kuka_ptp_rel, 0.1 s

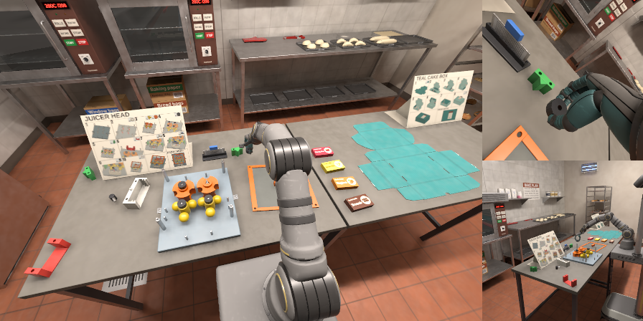R joints 2 45 -5 79 22 21 -26, 650 -26 93, 1 0 -100, 100 6 1, 25, tips 12 20 104, 18 57 105, 3 56 105. Torso joints 591. Base. Head -12 47. Camera 18 143 713, 67 -14 -73, -20 -98 0

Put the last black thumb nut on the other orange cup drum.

PTP_REL {A1 0.09, A2 -2.35, A3 2.42, A4 2.38, A5 -0.17, A6 0.39, A7 -2.45}
GRIP(9.6)
